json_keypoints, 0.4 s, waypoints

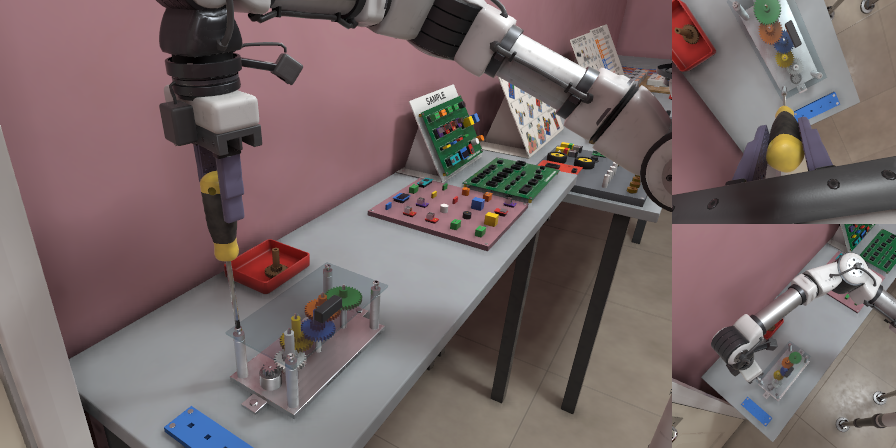R 492 500 1051, 0 -3 -100, -100 -7 0, 33. Base. Camera 12 692 1275, 73 -52 -44, -58 -82 1
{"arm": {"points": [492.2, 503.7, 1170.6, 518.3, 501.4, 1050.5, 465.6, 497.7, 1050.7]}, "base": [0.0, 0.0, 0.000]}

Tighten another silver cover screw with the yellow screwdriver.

{"arm": {"points": [495.8, 502.5, 1168.6, 506.2, 482.0, 1048.8, 480.1, 516.9, 1048.5]}, "base": [-0.7, 0.0, 0.000]}
